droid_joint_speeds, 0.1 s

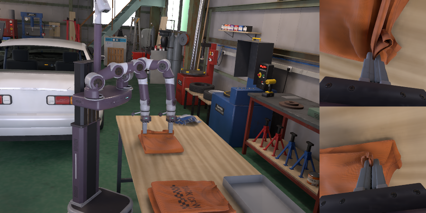R joints -58 64 6 99 -34 17 53, 291 116 878, 11 -13 -99, -61 77 -17, 7. L joints 11 55 22 95 63 10 -36, 448 233 879, 11 -13 -98, -61 77 -17, 5. Torso joints 842. Base. Camera 1200 -1735 1654, -38 88 -27, 91 41 7

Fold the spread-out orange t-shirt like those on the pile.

[-0.02, 0.08, 0.04, -0.07, -0.05, -0.03, 0.12, 0.96, 0.01, 0.06, 0.10, -0.14, 0.10, 0.00, -0.11, 0.64, 0.000, 0.000, 0.000, 0.00]
